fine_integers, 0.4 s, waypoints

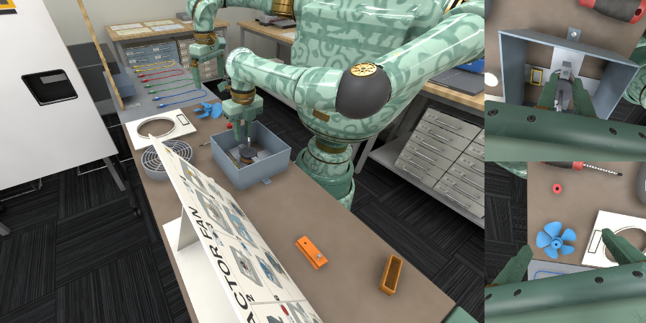R 312 -370 180, -1 0 -100, 98 20 0, 110. L 373 -132 87, 2 -1 -100, -98 20 -2, 24. Base. Camera 759 293 491, -50 -55 -67, -74 68 -1
31155,-37020,17961,-19807,-24290,7,11000,37280,-13177,8650,-19840,24204,-267,2414,0,0,0

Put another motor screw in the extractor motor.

31154,-36996,17970,-19810,-24291,11,11000,39304,-7021,14929,-19833,24208,-240,2414,-12,1,1
